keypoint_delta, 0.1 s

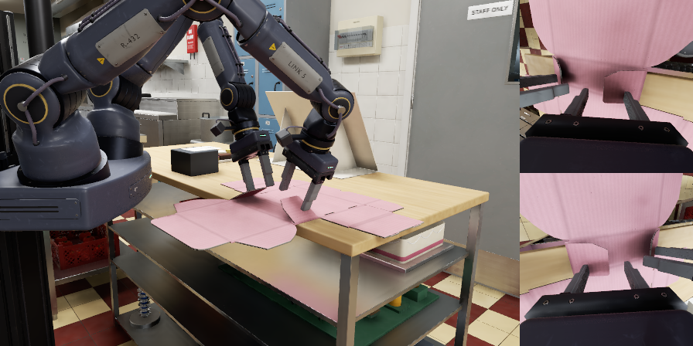R 79 219 825, -26 92 30, -58 -40 71, 65. L 1 220 918, 25 92 -31, -58 39 71, 65. Base. Camera 1103, 0 20 98, 100 -1 0

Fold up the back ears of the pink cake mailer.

R500511499493498509499498501 L500511500508498492501498499 B500500500
